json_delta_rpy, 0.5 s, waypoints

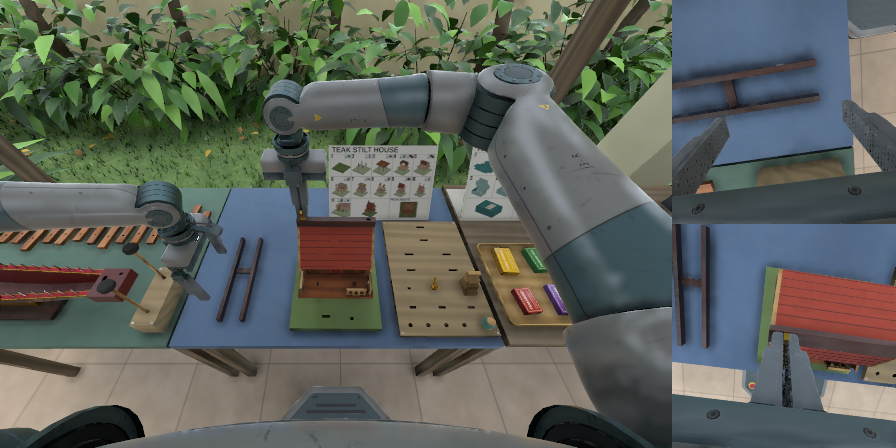R 554 87 1096, 0 0 -100, -1 -100 0, 4. L 455 332 962, 0 0 -100, -100 2 0, 128. Base. Head 0 50. Camera 133 3 1549, 64 0 -77, 0 -100 0

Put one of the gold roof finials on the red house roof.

{"right": {"position": {"x": 0.2, "y": -0.7, "z": -2.2}, "grip": 0.20}, "left": {"position": {"x": 0.0, "y": -0.1, "z": 0.0}}, "base": {"forward": -0.2, "left": 0.0, "turn_left": 0.0}}
